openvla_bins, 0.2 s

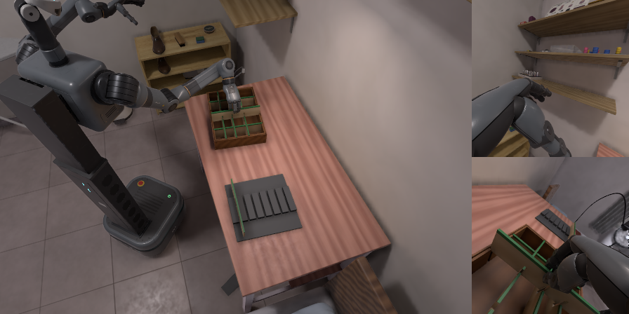R 2 -249 1465, 5 64 76, 24 73 -64, 0, tips 17 39 123, 24 55 125, 6 54 124, -14 42 57. L -461 -688 1328, 85 26 46, -19 96 -20, 96, tips 17 13 122, 29 -106 123, 6 -107 125, -18 -107 121. Base. Camera 1187, -2 -57 -82

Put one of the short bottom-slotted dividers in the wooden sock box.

128 132 134 130 126 131 0 128 128 128 128 128 128 128 128 128 128 128 128 128 128 128 128 128 128 255 128 128 128 128 128 128 128 128 128 128 128 128 128 128 128
